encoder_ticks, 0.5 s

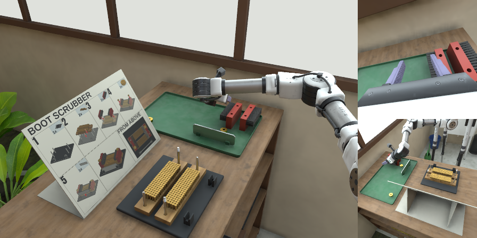R joints 58 97 -99 84 -135 100 107, 819 -350 97, 10 -81 -57, -99 -12 -1, 66. Torso joints 592. Base. Camera 314 645 729, 48 -68 -55, -82 -57 -2
2711,3148,927,3004,513,3184,3269,66,592,0,0,2048

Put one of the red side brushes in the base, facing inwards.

2709,3146,926,2998,513,3180,3267,66,592,-61,45,2048
